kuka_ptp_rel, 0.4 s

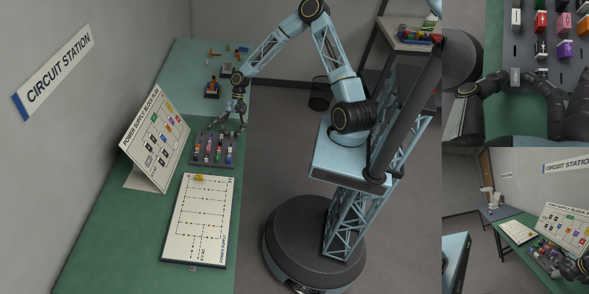R joints 55 54 43 114 -6 39 -28, 592 -52 32, -8 56 -83, 98 21 5, 24, tips 0 -24 176, 30 123 159, 0 23 178, -30 125 157. Torso joints 516. Camera 243 1141 1127, 23 -68 -70, -94 -35 2

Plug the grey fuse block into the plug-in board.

PTP_REL {A1 -0.08, A2 0.09, A3 -0.06, A4 -0.06, A5 -0.02, A6 -0.05, A7 0.00}
GRIP(17.8)
SET_thumb({thumb_x 0.0, thumb_y 3.5, thumb_z 0.1})
SET_middle({middle_x 0.0, middle_y -3.5, middle_z 0.1})
